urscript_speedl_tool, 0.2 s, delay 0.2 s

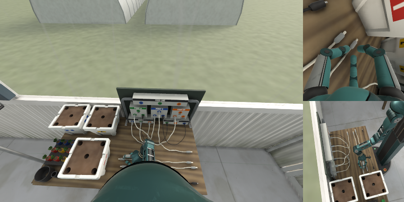R -189 894 216, -79 60 8, -22 -39 89, 24, tips 0 -20 152, 17 10 152, -17 10 152. Base. Camera 1694, 0 74 67, 100 0 0

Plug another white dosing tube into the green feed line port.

speedl(in_tool([0.007, 0.005, 0.016, -0.03, -0.02, 0.03]), a=5)
rq_move(214)
set_thumb([0.000, 0.000, 0.000])
set_index([0.000, 0.000, 0.000])
set_middle([0.000, 0.000, 0.000])
set_base([0.000, 0.000, 0.00])
